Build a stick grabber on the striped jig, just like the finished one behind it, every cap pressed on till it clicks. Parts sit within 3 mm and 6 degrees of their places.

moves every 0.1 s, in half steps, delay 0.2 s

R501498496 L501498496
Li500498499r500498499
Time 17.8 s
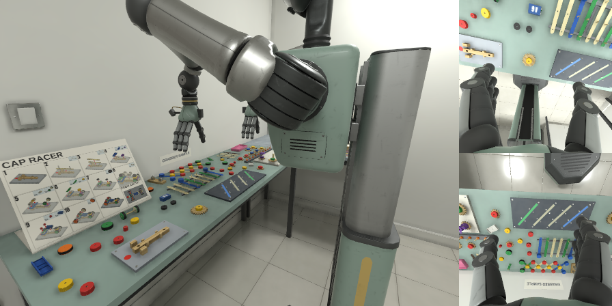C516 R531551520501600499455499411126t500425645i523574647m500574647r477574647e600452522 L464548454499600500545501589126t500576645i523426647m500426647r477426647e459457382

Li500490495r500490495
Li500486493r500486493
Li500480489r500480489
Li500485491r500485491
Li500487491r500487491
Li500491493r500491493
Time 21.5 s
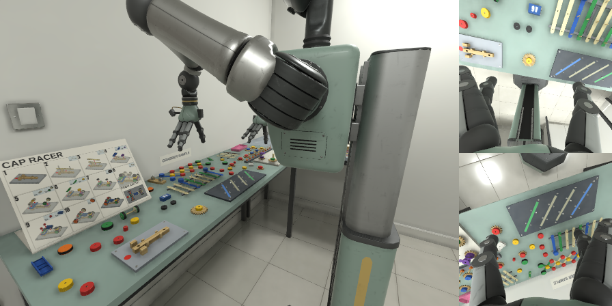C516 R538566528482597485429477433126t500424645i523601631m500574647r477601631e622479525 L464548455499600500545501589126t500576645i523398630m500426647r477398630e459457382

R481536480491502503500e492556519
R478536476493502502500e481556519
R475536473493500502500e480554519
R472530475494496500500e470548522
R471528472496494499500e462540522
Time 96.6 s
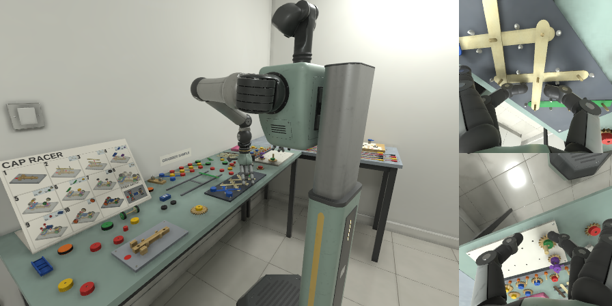C516 R592589582500600500422500438041t500469645i523602629m500528646r477602629e660503564 L520612518501600493490507599024t500522629i523399630m500480631r477399630e471496487

L485448502500508500500r500498498
L463446512502518501500
L432456523502532501500
L404472533500538500500r500497497e484458478
L387486540500540500500
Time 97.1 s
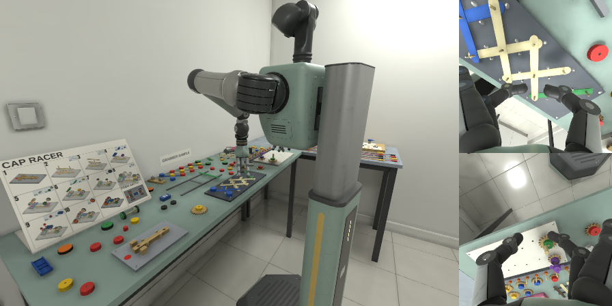C516 R592589582500600500422500438041t500469645i523602629m500528646r477602629e660503564 L512601520499600494505506600024t500522629i523398629m500480631r477400631e467486483

L381494541500542500500
L385498540500544500500
L401506534502542501500e489514495
L423520526502538501500e484540497
L445532516499530502500e489552503
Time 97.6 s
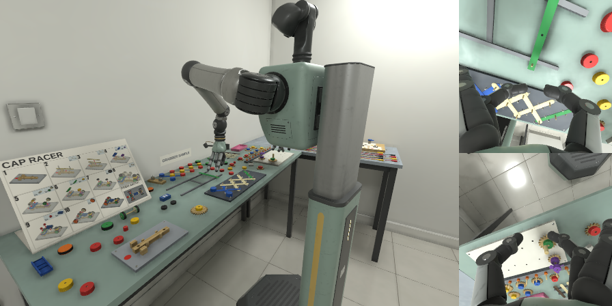C516 R592589582500600500422500438041t500469645i523602629m500528646r477602629e660503564 L481599532497600494542507590024t500522629i523398629m500480631r477399631e464482478

L464538510501520503500e492550504
L482532503502510501500e495540503
L494518498500504500500
L499506497
hold
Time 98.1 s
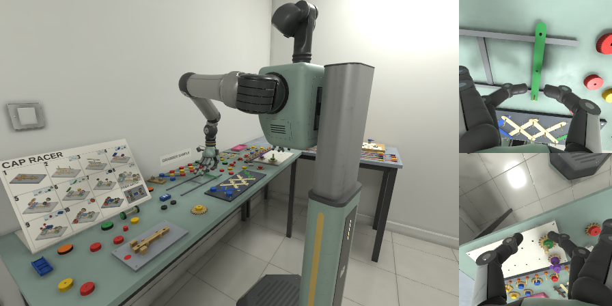C516 R592589582500600500422500438041t500469645i523602629m500528646r477602629e660503563 L472608535496600494557507582024t500522629i523398629m500480631r477399631e461493479

hold
hold
L499508496
L498518493
L498528493
L499530496e499530504
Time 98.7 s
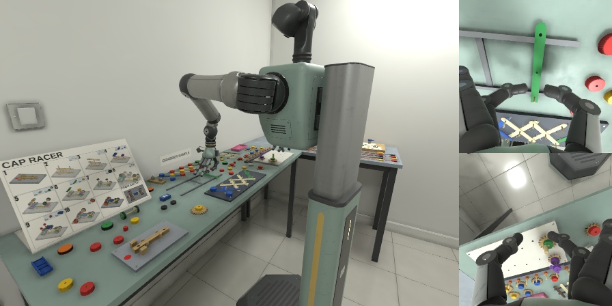C516 R592589582500600500422500438041t500469645i523602629m500528646r477602629e660503563 L472609535496600494557507582024t500522629i523398629m500480631r477399631e461495479

L501522498e496534501
L501510498e498524499
L499504496
hold
hold
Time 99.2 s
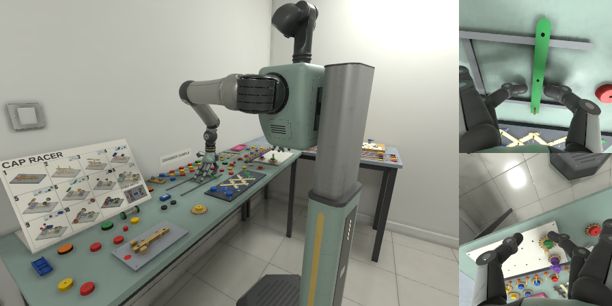C516 R592589582500600500422500438041t500469645i523602629m500528646r477602629e660503563 L472615535496600494557507582024t500522629i523398629m500480631r477399631e461500479

hold
Lt500497500m500503500r500498498
Lt500495500m500505500
L501498498
Lt500496500m500505500
Lt500497500m500505500
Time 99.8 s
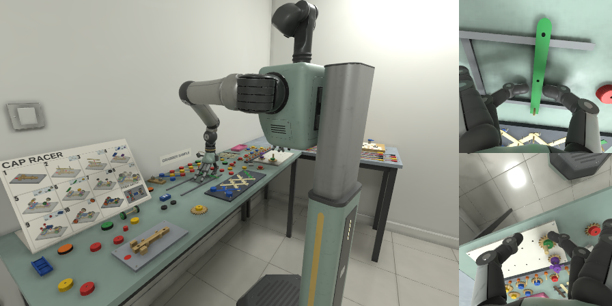C516 R592589582500600500422500438041t500469645i523602629m500528646r477602629e660503563 L472615535496600494557507582016t500518629i523398629m500484631r477400632e461500479

Lt500497500m500505500
Lt500501500m500502499
Lt500499498i500503502m500504497r500500499
L501494498i500506505r500503503
L501484498t500496498i500506505m500505498r500505504
L505466497502498501500i500506505r500504503
L514444496502494501500i500506505r500504503
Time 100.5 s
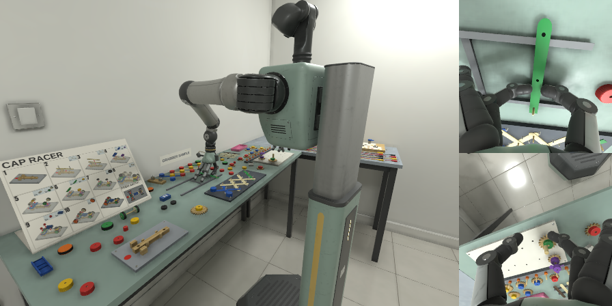C516 R592589582500600500422500438041t500469645i523602629m500528646r477602629e660503564 L472614535496600494557507582010t500517628i523402633m500488629r477403634e460499478

L535436496500486500500i500507505m500504498r500504503
L566442497498474499500i500505503m500505498
L595456498498466499500i500502501
L616472498500464500500i500502501
L627486495500464500500i500504502m500506497
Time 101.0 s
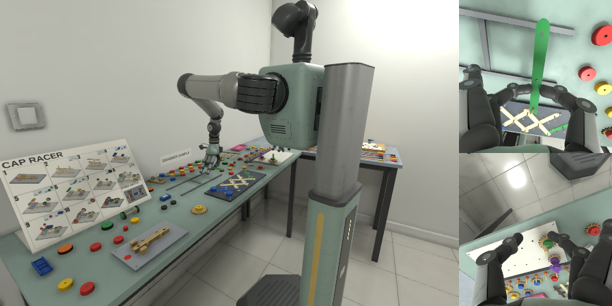C516 R592589582500600500422500438041t500469645i523602629m500528646r477602629e660503563 L483601534497600494544507589009t500515628i523411639m500488631r477409639e462492479

L629494496500464500500e552506541
L623500496500462500500t500497500i500504502e564502545
L610500496500462500500i500504502e559506539
L590508494501466498500e544520528
L570522497501470498500e539534523
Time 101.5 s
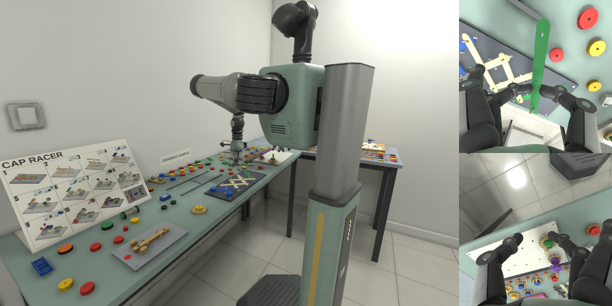C516 R592589582500600500422500438041t500469645i523602629m500528646r477602629e660502564 L516598534498600493511507599009t500515628i523415641m500489631r477409639e475494489

L547532496500478500500
L528532498500486500500
L513526498501492498500
L505518497
L501508496500500500500
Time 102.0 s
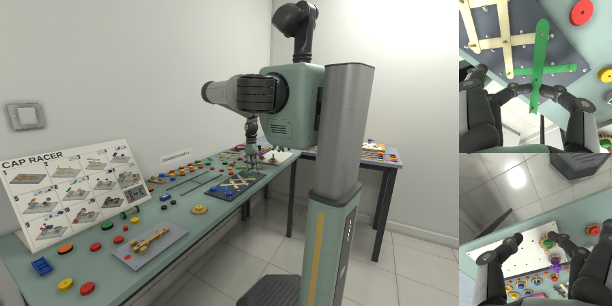C516 R592589582500600500422500438041t500469645i523602629m500528646r477602629e660503564 L531605534500600493489507599009t500515628i523417643m500488632r477409639e482502493

hold
Lt500498500m500507495
hold
hold
L497500497
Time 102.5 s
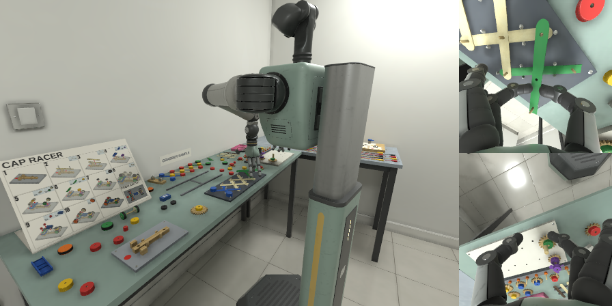C516 R592589582500600500422500438041t500469645i523602629m500528646r477602629e660503564 L532607534501600493489507599009t500515629i523417643m500488631r477409639e482503493

L496504499
L498504499
L501504498
L501502498500498500500
L499500497
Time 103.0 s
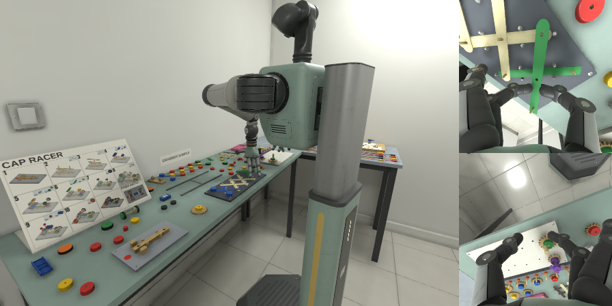C516 R592589582500600500422500438041t500469645i523602629m500528646r477602629e660503564 L531608534501600493489507599009t500515629i523417643m500488631r477409639e482503493

hold
hold
L501500496
hold
hold
hold
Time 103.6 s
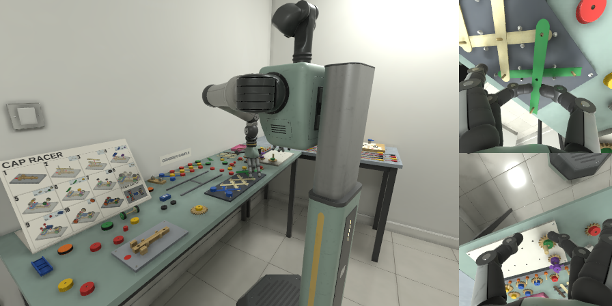C516 R592589582500600500422500438041t500469645i523602629m500528646r477602629e660503564 L531608534501600493488507599009t500515629i523417643m500488631r477409639e482504493

hold
L503500497
L503502497
L501504498
L499502497
L499500496
L501500496
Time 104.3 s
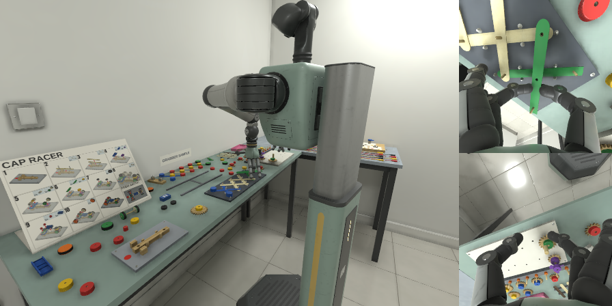C516 R592589582500600500422500438041t500469645i523602629m500528646r477602629e660503564 L531609534501600493488507599009t500515629i523417643m500488631r477409639e483504493

L503500497
hold
L500500500
L498502499
L499504496
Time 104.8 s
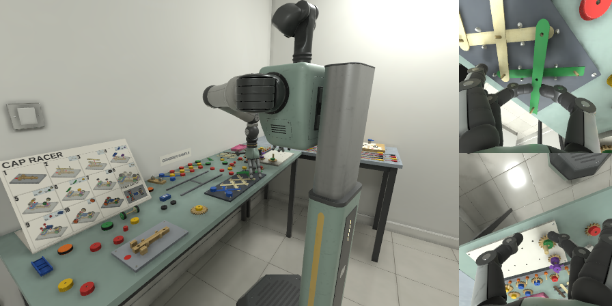C516 R592589582500600500422500438041t500469645i523602629m500528646r477602629e660503564 L532610534501600493488507599009t500515629i523417643m500488631r477409639e483505494

L499506496
L499506497
hold
L501500498
hold
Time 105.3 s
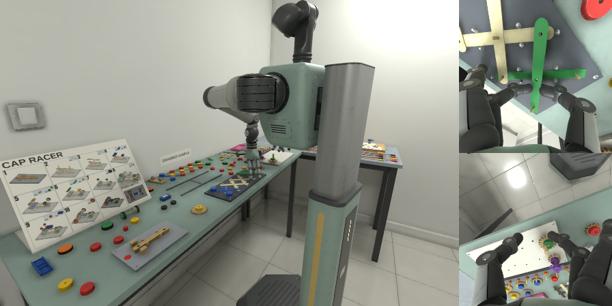C516 R592589582500600500422500438041t500469645i523602629m500528646r477602629e660503564 L531611534501600493488507599009t500515629i523417643m500488631r477409639e483506494

hold
L499494496
L499490496
L501486498
L501486498
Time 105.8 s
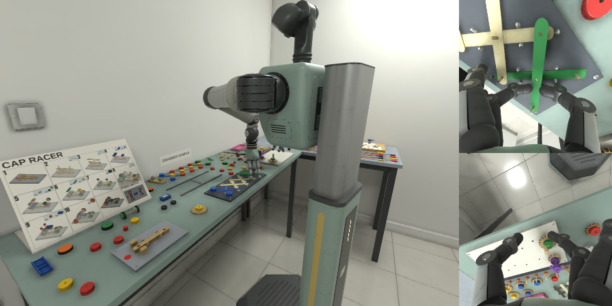C516 R592589582500600500422500438041t500469645i523602629m500528646r477602629e660503564 L532610534501600493488507599009t500515629i523417643m500488631r477409639e483505493

L501488498
L499492497
hold
hold
L501498496
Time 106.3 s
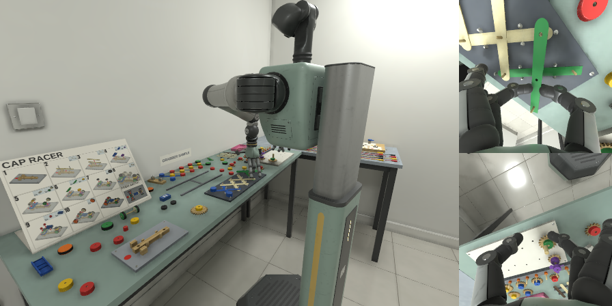C516 R592589582500600500422500438041t500469645i523602629m500528646r477602629e660503564 L531608534501600493488507599009t500515629i523417643m500488631r477409639e483504493

hold
hold
hold
L501502498500504500500
L501504498
L501504498502502501500
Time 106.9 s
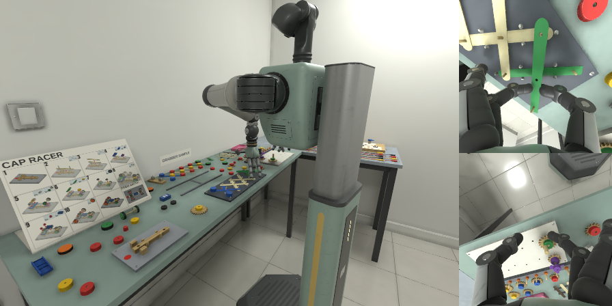C516 R592589582500600500422500438041t500469645i523602629m500528646r477602629e660503564 L532608534501600493488507599009t500515629i523417643m500488631r477409639e483504493

L499502496
L499502496
L501500496
L503500499
hold
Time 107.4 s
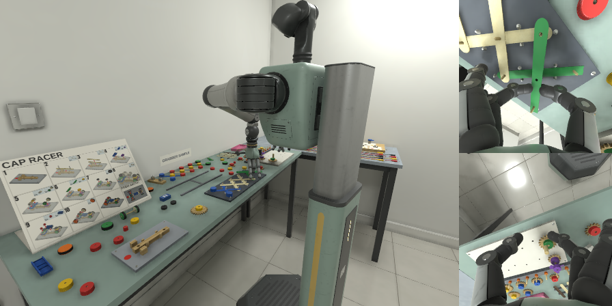C516 R592589582500600500422500438041t500469645i523602629m500528646r477602629e660503564 L532609534500600493490507599009t500515629i523417643m500488631r477409639e483504493

hold
L499500497
L499502497
L499506497
L499506496
